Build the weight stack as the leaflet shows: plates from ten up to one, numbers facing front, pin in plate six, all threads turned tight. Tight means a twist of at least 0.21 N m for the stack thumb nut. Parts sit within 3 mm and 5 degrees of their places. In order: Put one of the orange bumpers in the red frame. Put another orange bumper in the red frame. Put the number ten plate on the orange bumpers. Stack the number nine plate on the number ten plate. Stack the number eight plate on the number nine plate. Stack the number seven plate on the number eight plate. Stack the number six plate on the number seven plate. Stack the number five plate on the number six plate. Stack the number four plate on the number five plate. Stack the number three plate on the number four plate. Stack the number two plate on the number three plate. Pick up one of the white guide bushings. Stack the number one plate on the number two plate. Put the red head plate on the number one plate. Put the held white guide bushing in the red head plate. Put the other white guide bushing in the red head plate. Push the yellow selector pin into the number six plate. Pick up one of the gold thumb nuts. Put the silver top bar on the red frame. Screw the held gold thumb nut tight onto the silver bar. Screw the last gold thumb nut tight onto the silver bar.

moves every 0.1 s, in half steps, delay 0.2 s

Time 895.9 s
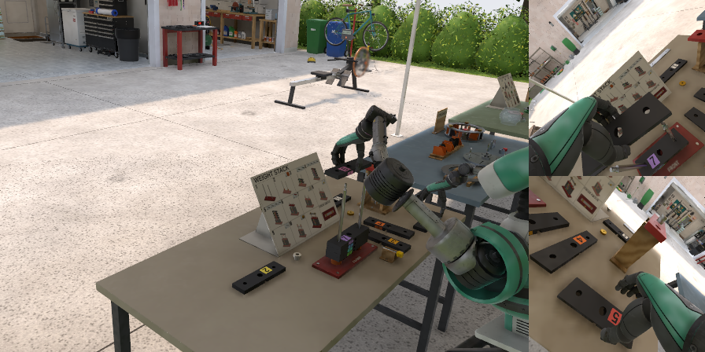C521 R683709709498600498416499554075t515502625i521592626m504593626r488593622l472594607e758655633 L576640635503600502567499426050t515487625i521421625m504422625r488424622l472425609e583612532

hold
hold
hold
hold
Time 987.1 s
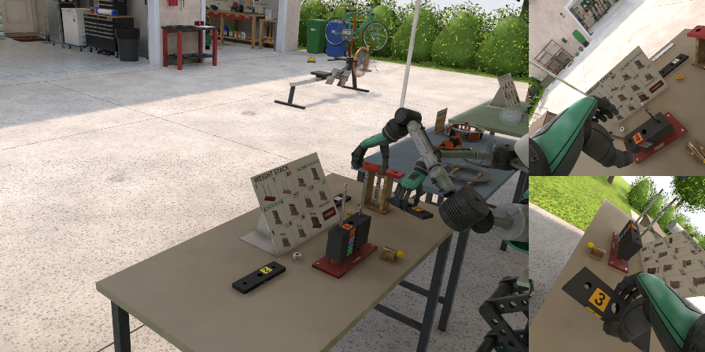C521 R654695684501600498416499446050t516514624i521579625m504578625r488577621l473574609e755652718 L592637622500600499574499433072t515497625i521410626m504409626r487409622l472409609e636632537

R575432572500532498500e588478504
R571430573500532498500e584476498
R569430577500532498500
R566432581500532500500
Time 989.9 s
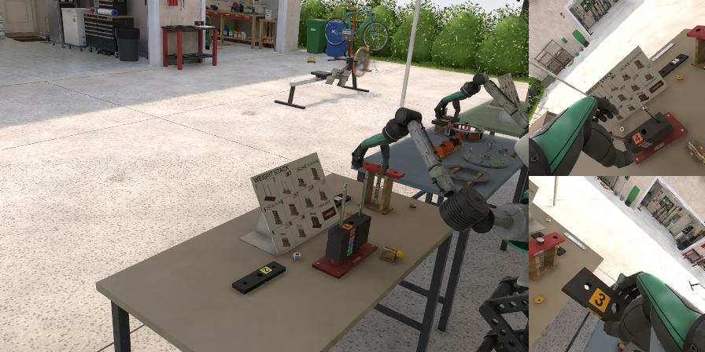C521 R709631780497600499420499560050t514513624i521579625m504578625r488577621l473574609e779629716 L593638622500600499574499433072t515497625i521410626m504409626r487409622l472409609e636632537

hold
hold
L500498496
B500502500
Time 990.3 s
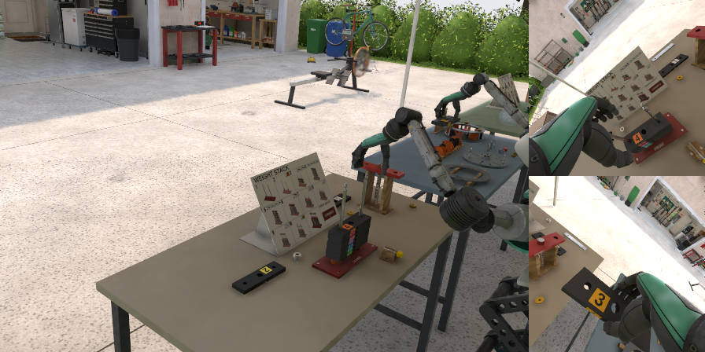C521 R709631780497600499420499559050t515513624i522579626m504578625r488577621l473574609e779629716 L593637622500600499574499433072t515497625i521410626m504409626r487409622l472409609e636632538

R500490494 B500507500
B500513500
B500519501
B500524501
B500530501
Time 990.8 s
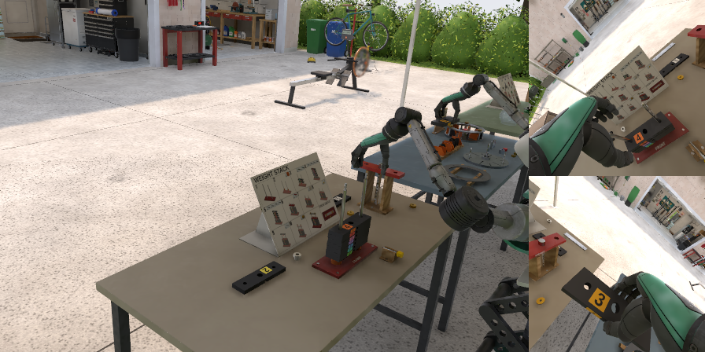C521 R708631778497600498420499560050t515513624i522579626m504578625r488577621l473574609e778629715 L592637621500600499574499433072t515497625i521410626m504409626r487409622l472409609e634631536

B500535501
B500540501
B500544501
B501548501
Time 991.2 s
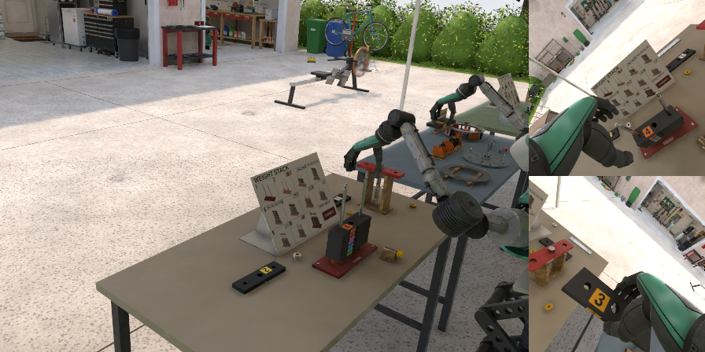C521 R700631769497600498419499559050t515513624i522579626m504578625r488577621l473574609e769629706 L584637612500600499574499433072t515497625i521410626m504409626r487409622l472409609e627631527

B501552502
B500556502
B500560502
B500563501
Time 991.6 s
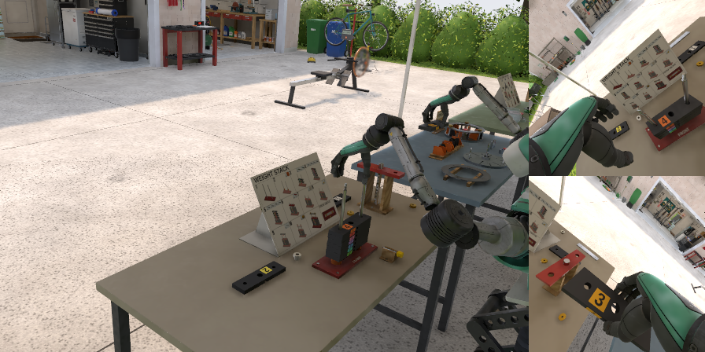C521 R684631753497600498419499559050t515513624i522579626m504578625r488577621l473574609e752629688 L569637595500600499575499433072t515497625i521410626m504409626r487409622l472409609e610631508

B500566501
B500568502
R500490496 B500570502
B500571502
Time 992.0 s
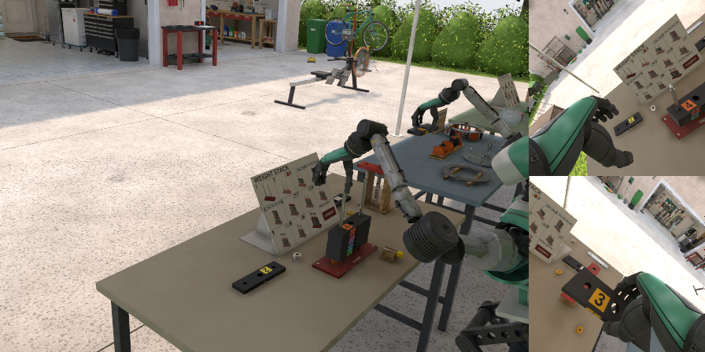C521 R666631733497600499419499559050t515513624i522579626m504578625r488577621l473574609e734629668 L551637575500600499575499434072t515497625i521410626m504409626r487409622l472409609e593631487

B500573502
B501573502
B501574502
B500573502
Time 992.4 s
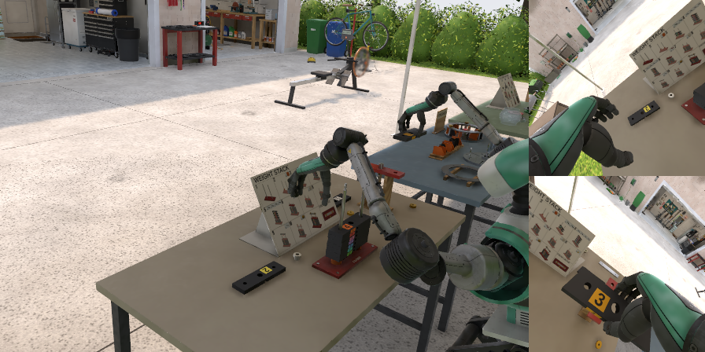C521 R646631711497600499419499558050t515513624i522579626m504578625r488577621l473574609e714629646 L532637552500600499575499434072t515497625i521410626m504409626r487409622l472409609e574631465

B500573502
B500571502
R504490496500500500500 B500570502
B500567502
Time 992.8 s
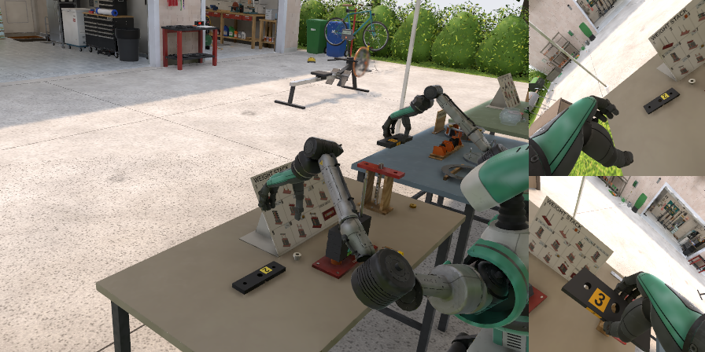C521 R627631691498600499418499558050t515513624i522579626m504578625r488577621l473574609e699629629 L514637531500600499575499434072t515497625i521410626m504409626r487409622l472409609e560632447

B500565502
B500562502
B500560502
R502490496t503540488i498478495m501487496 B501556501
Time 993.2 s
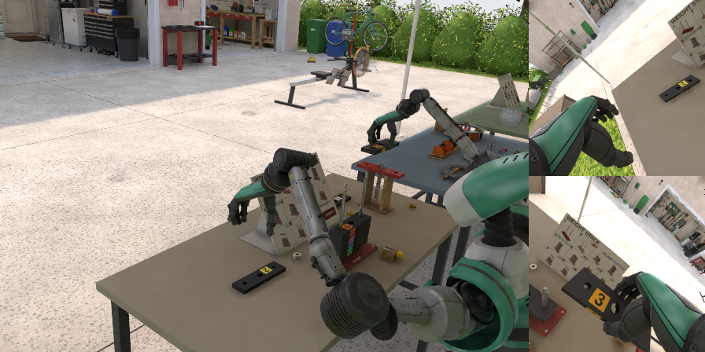C521 R606631667498600498418499557050t515513624i522579626m504578625r488577621l473574609e676629604 L494637506500600499576499435072t515497625i521410626m504409626r487409622l472409609e538632421

B501552501
B500548501
B500544502
B500539501
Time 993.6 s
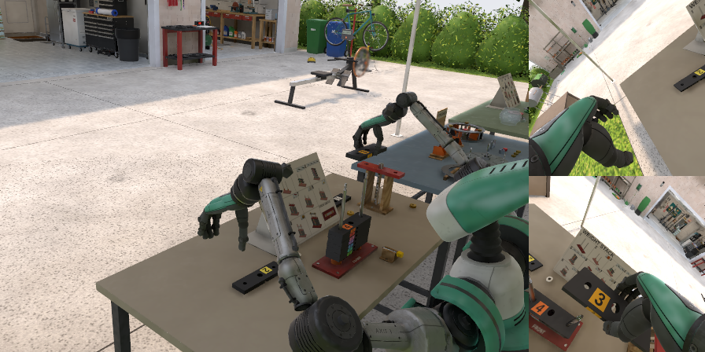C521 R592630651498600499418499557050t516513624i521579626m504578625r488576621l473574609e664629591 L481637491500600500576499435072t515497625i521410626m504409626r487409622l472409609e527631408

B500534501
B500529501
B500523501
B500517500
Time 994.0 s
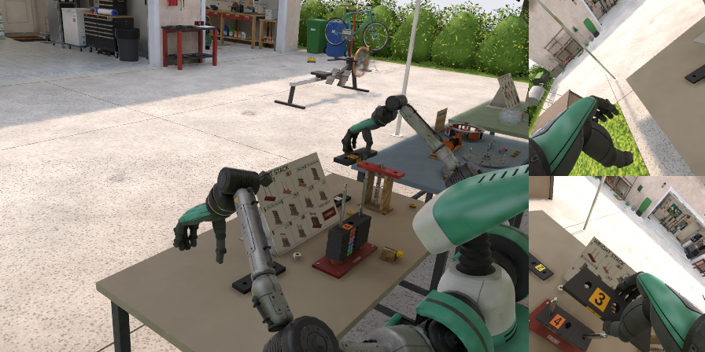C521 R581631639498600498418499557050t516513624i520579626m504578625r488576621l473574609e653629578 L470637477500600500576499435072t515497625i521410626m504409626r487409622l472409609e517631395

B500512500
B500507500
hold
hold
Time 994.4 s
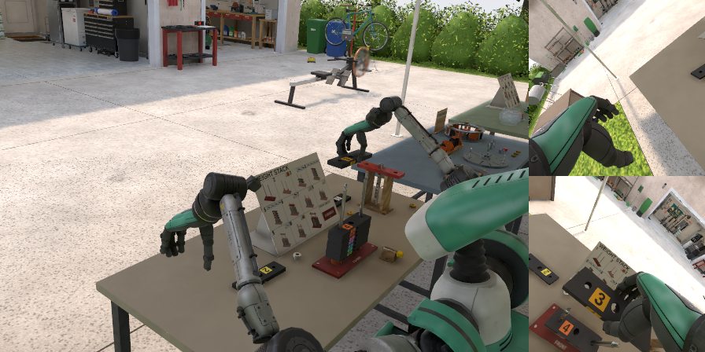C521 R576631633498600498417499556050t516513624i520579626m504578625r488576621l473574609e648629573 L465637471500600499576499435072t515497625i521410626m504409626r487409622l472409609e512632388

hold
R502498498
R498506498t501539488r500495499
R498516500
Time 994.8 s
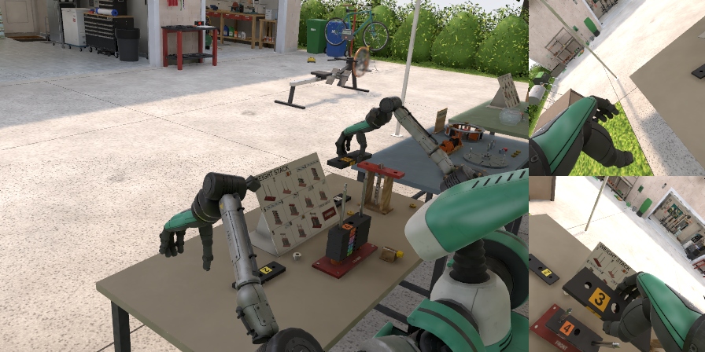C521 R576631633498600498417499556050t516513624i520579626m504578625r488576621l473574609e648629572 L465637471500600499576499436072t515497625i521410626m504409626r487409622l472409609e512631388

R498522502
R500520502
R500514500
R500502496
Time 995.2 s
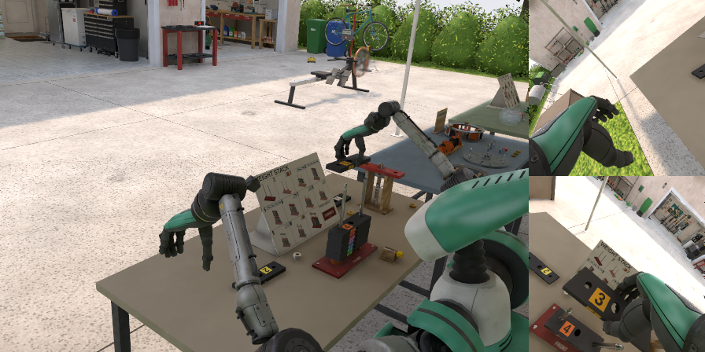C521 R575636634498600498418499557050t516513624i520579626m504578625r487576621l473574609e650632573 L465637471500600499576499436072t515497625i521410626m504409626r487409622l472409609e512632388

hold
hold
hold
hold
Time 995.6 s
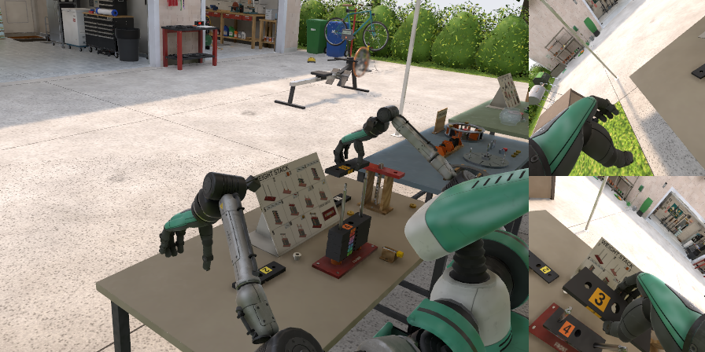C521 R575638634498600498417499556050t516513624i520579626m504578625r487576621l473574609e650633573 L465637471500600499576499436072t515497625i521410626m504409626r487409622l472409609e512631388

Rt500539488i500478495
hold
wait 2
R515496487500498498500
R526502478502498496500
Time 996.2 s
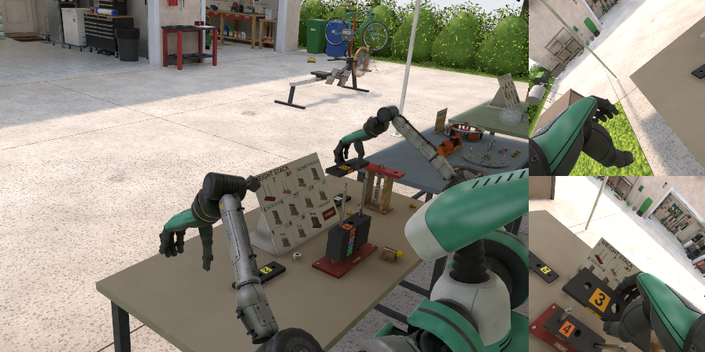C521 R575638634498600498417499556050t515513624i521579626m504578625r487577621l473574609e650633573 L465637471500600499576499436072t515497625i521410626m504409626r487409622l472409609e512631388

R536508472502498494500
R534512470
R525520480500500496500
R511526489500500498500
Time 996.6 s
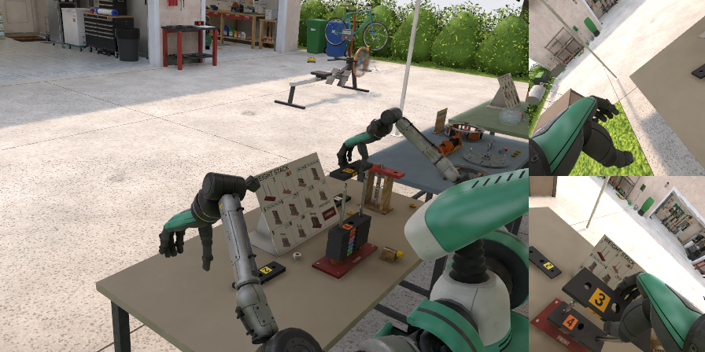C521 R580641630500600500417501555050t515513624i521579626m504578625r487577621l473574609e658637573 L465637471500600499576499436072t515497625i521410626m504409626r487409622l472409609e512631388

R502526496
R500524496
R500516496
R500510496
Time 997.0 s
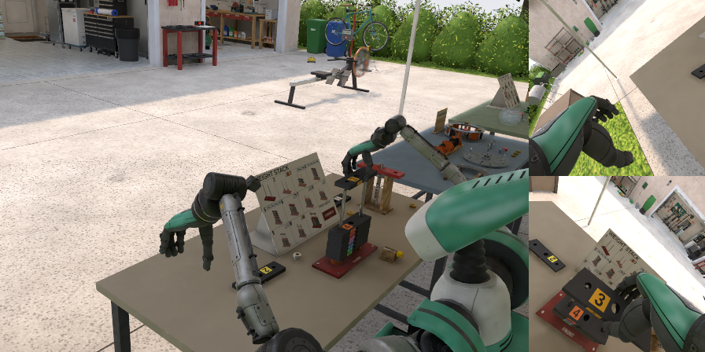C521 R582647629501600500417501555050t515513624i521579626m504578625r487577621l473574609e662639573 L465637471500600499576499436072t515497625i521410626m504409626r487409622l472409609e512632388

R502502496
hold
hold
hold
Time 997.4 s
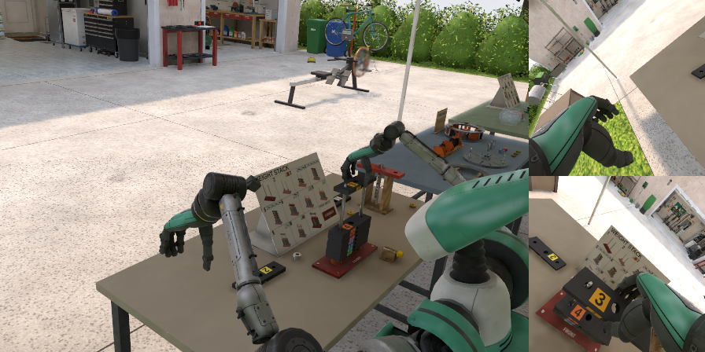C521 R582652628501600499417501556050t515513624i521579626m504578625r487577621l473574609e664641573 L465637471500600499576499436072t515497625i521410626m504409626r487409622l472409609e512632388

hold
hold
R500488496
hold
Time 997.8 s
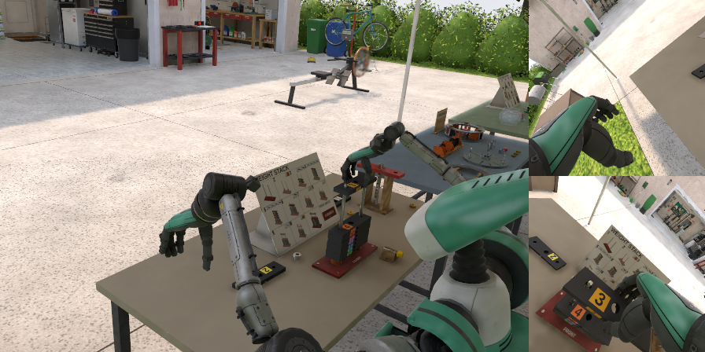C521 R582652629501600499417502556050t515513624i521579626m504578625r487577621l473574609e664641573 L465637471500600499576499436072t515497625i521410626m504409626r487409622l472409609e512631388

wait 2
R502506496
R502524496
R502556496
R500578496e530522494
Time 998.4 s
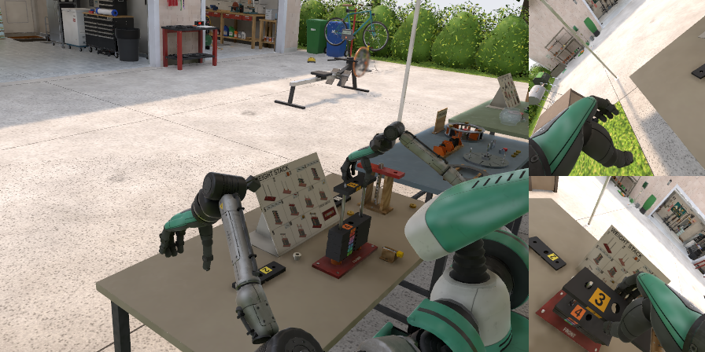C521 R582653628501600500417501556050t515513624i521579626m504578625r487577621l473574609e665642573 L465637471500600499576499436072t515497625i521410626m504409626r487409622l472409609e512631388

R500596496e533524492
R502598496e529524492
R502586496e523522494
R500566496e514516495
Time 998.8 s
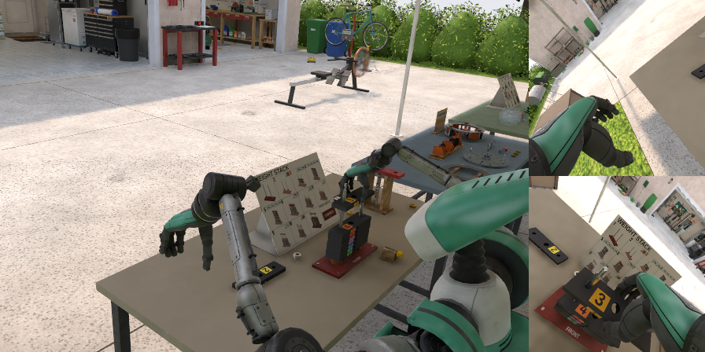C521 R582671629501600499417501556050t515514624i520579626m504578625r487577621l473574609e670647572 L465637471500600499576499436072t515497625i521410626m504409626r487409622l472409609e512632388

R500540496502498500500e510506497
R500522496e504502498
R500510496
R500508498
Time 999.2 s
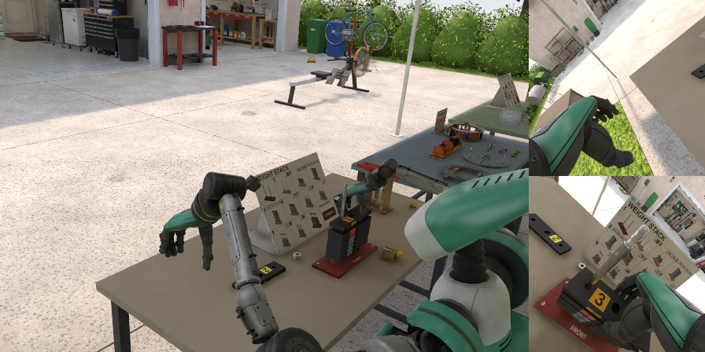C521 R582684629502600500417502555050t515514624i521579626m504578625r487577621l473574609e672649571 L465637471500600499576499436072t515497625i521410626m504409626r487409622l472409609e512631388

R500502498
R502498498500500500500
hold
hold
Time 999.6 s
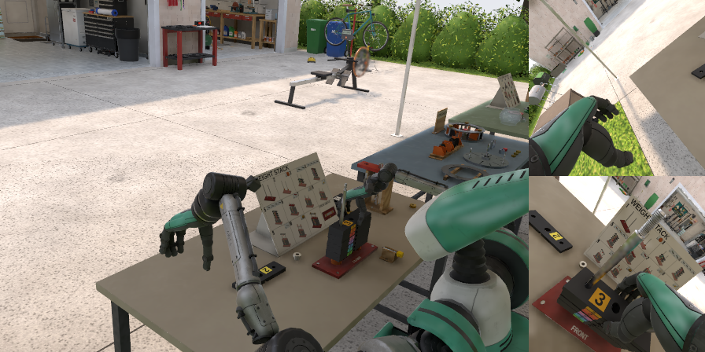C521 R582687628501600500417501555050t515513624i520579626m504578625r487576621l473574609e673650571 L465637471500600499576499436072t515497625i521410626m504409626r487409622l472409609e512631388

R500502498t500521497i500489499m500493499r500497500
Rt500499500i500499500m500499500r500499500
Ri500501500m500501500r500501500l500501500
R502500498t500499500i500502500m500502500r500502500l500502500
Rt500499500i500502500m500502500r500503500l500503500
R502500498t500498500i500502500m500503500r500503500l500504500
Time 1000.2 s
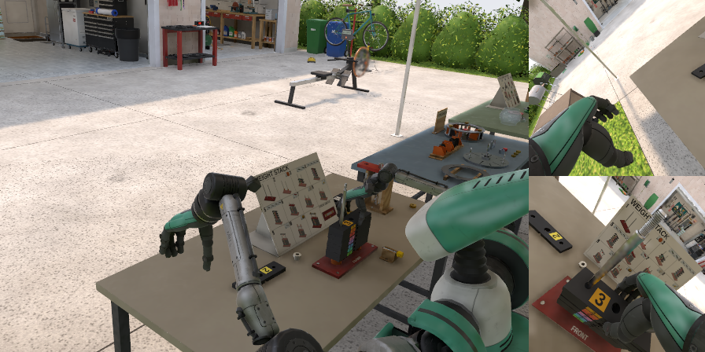C521 R582687628501600500417501555053t515511624i520580626m504579625r487577621l473574609e673650571 L465637471500600499576499436072t515497625i521410626m504409626r487409622l472409609e512631388

Rt500493500i500508500m500509500r500508500l500512500
Rt500491500i500512500m500512500r500511500l500515499
R500500502t500493500i500509500m500508500
R500502504t500497500i500503500m500502500
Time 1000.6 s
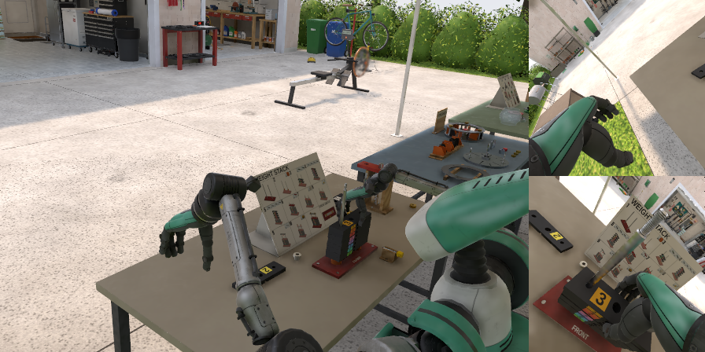C521 R582687628501600500417501555064t515507624i521586626m504585625r487583622l472584610e673650571 L465637471500600499576499436072t515497625i521410626m504409626r487409622l472409609e512631388

R500502502i500498500m500499500
Rt500501500
hold
hold
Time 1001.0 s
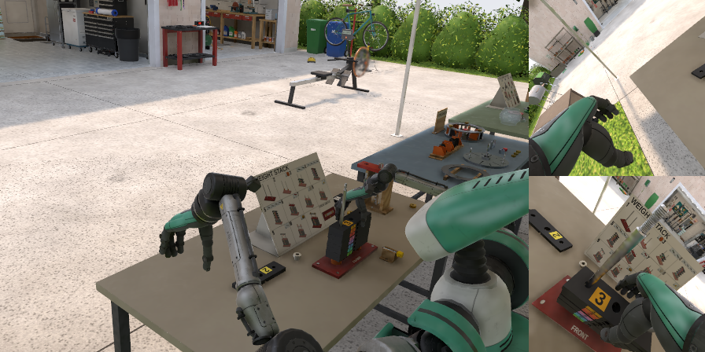C521 R582688629501600500417501555073t515502624i521591626m504590625r487590621l472592608e673650571 L465637471500600499576499436072t515497625i521410626m504409626r487409622l472409609e512631388

R500482500t500499500i500502500m500502500r501503500l500502499
R500462500
R500432498
R500412498t500499500
R496396494
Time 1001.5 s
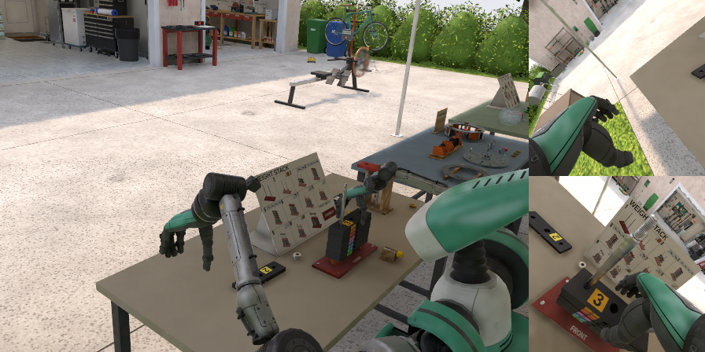C521 R582684629501600500417501555074t515502624i521592626m504592625r488592621l473593608e672649571 L465637471500600499576499436072t515497625i521410626m504409626r487409622l472409609e512631388

R489394485
R478402468500502500500
R465420451
R453456432500502502500e482482505
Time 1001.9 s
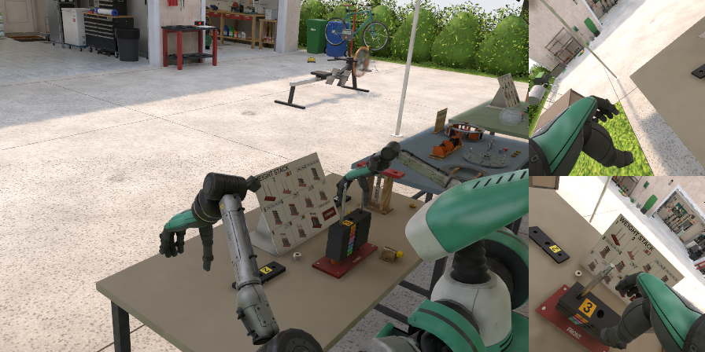C521 R581665627501600500417501555076t515501624i521593626m504592625r488593621l472594607e668645572 L465637471500600499576500436072t515497625i521410626m504409626r487409622l472409609e512631388

R444494420e488490503
R432528413498502502500e486496505
R420544414e473498506
R407550423498502502500
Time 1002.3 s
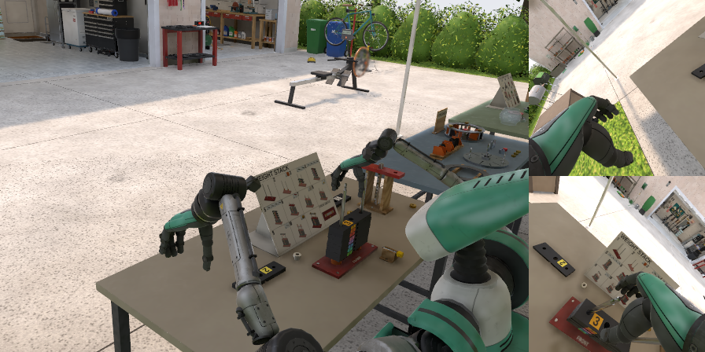C521 R571656612500600500417500556076t515501624i521593626m504592625r488593621l472594607e663642573 L465637471500600499576500436072t515497625i521410626m504409626r487409622l472409609e512631388

R397550431500502502500
R390550444500502502500
R385548454500502502500
R380546467498502502500e400498497
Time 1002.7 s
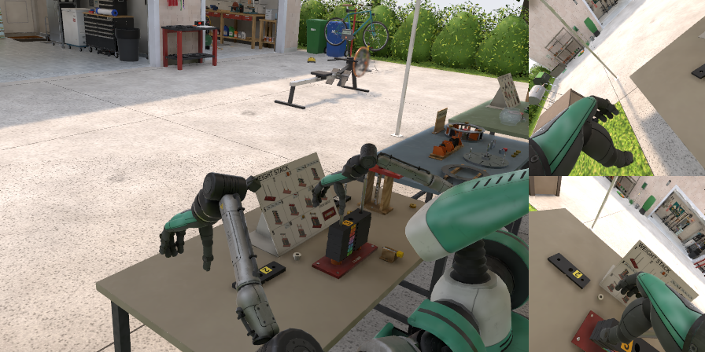C521 R554665599500600499418500558076t515501624i521593626m504592625r488593621l472594607e656642574 L465637471500600499576500436072t515497625i521410626m504409626r487409622l472409609e512631388

R377546475500502502500e395496488
R379554483500504502500
R387566488
R402584493500502504500
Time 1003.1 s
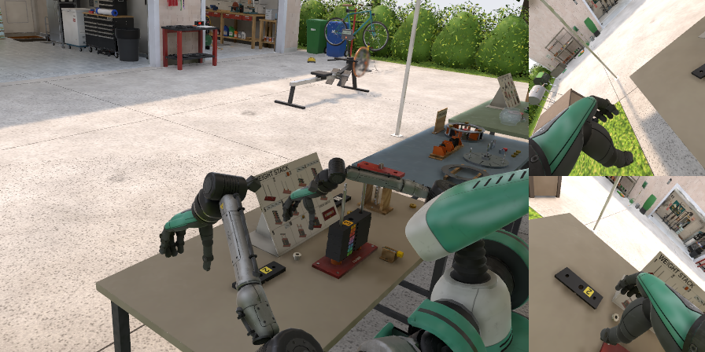C521 R530674591499600498419500559076t515501624i521593626m504592625r488593621l472594607e635641574 L465637471500600499576500436072t515497625i521410626m504409626r487409622l472409609e512631388

R422600494
R448608498
R470604500e469540488
R486582501
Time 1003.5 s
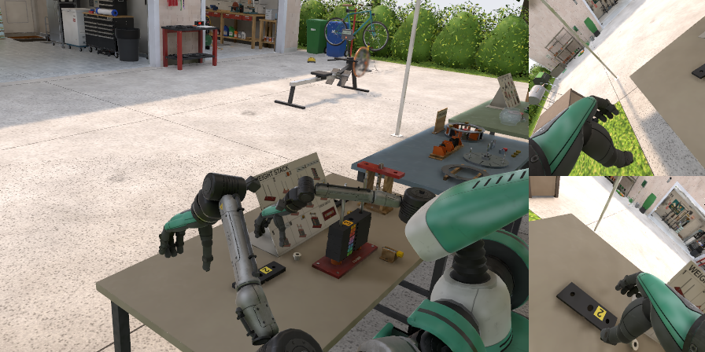C521 R510691589498600497420500560076t515501624i521593626m504592625r488593621l472594607e616647569 L465637471500600499576500436072t515497625i521410626m504409626r487409622l472409609e512631388

R496554502
R500524504
R502510502
R502500500
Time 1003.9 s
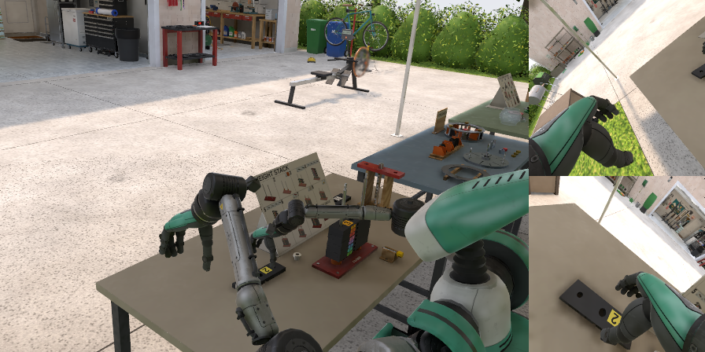C521 R505708589497600498420499560076t515501624i521593626m504592625r488593621l472594607e611655567 L465637471500600499576500436072t515497625i521410626m504409626r487409622l472409609e512632388

hold
hold
hold
hold
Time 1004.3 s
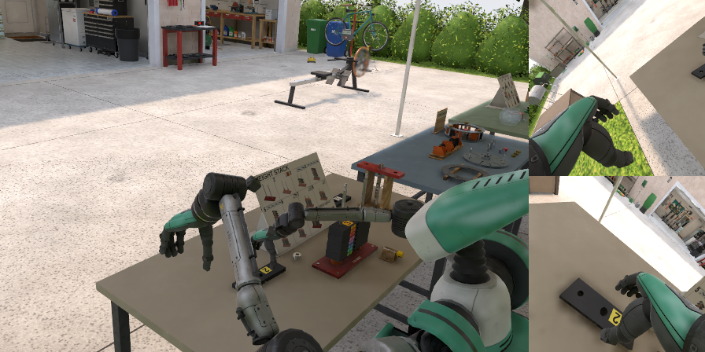C521 R505709589497600498420499560076t515501624i521593626m504592625r488593621l472594607e611655567 L465637471500600499576499436072t515497625i521410626m504409626r487409622l472409609e512632388

hold
hold
R500498502
hold
R500498500
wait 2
R500512500t500503500i500499500m500497500r500497500l500497501
R498526498i500497500r500496500
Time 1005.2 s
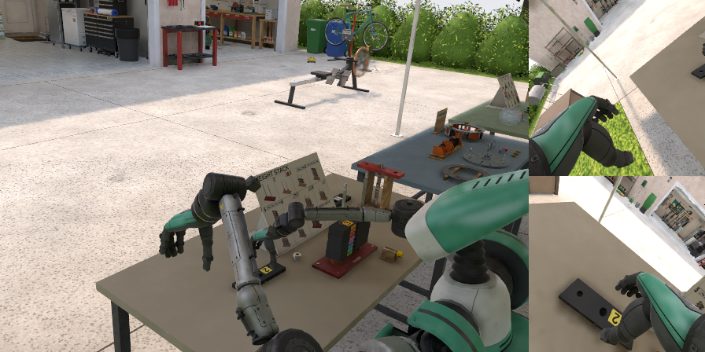C521 R505709589497600498420499560076t515501624i521593626m504592625r488593621l472594607e611655567 L465637471500600499576500436072t515497625i521410626m504409626r487409622l472409609e512632388

R498548496500502500500
R498558498t501500500i500501500m501500500
R498554498t500505500i501500500m500498500
R498536500t500501500m500499500
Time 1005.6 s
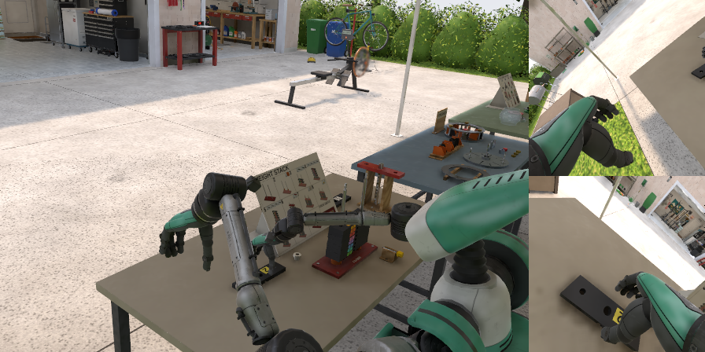C521 R505717589497600498420499561071t515504624i520590626m504589625r488590621l472591608e610659567 L465637471500600499576500436072t515497625i521410626m504409626r487409622l472409609e512632388

R500518498t500504500
Rt500498500i500498500
hold
Rt500498500
